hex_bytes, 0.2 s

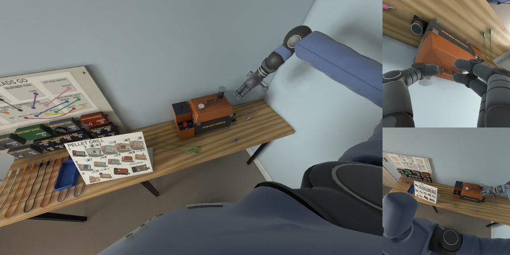R 293 518 661, -37 91 17, -65 -13 -75, 28, tips 0 -26 159, 15 24 160, -15 24 160. Base. Head -14 52. Camera 846, 0 79 62, 100 1 0

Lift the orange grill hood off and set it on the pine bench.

6D887C8A380C7D2769D18800800800800800800800800800800800800800800
